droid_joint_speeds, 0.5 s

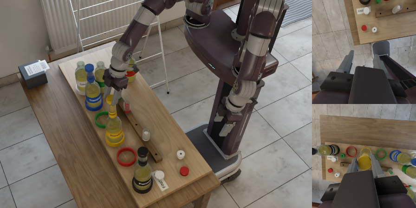R joints -20 44 16 66 -2 35 6, 611 3 319, 33 10 -94, 26 -97 -1, 40. L joints 41 -1 29 123 25 25 -84, 305 347 336, 19 -8 -98, -35 -94 1, 60. Torso joints 872. Base. Camera 985 925 1478, -35 -54 -77, -86 51 4

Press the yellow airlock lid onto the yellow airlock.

[-0.01, 0.05, 0.03, 0.00, -0.05, -0.08, 0.05, 0.68, 0.00, 0.00, 0.00, 0.00, 0.00, 0.00, 0.00, 0.36, 0.000, 0.000, 0.000, 0.000]
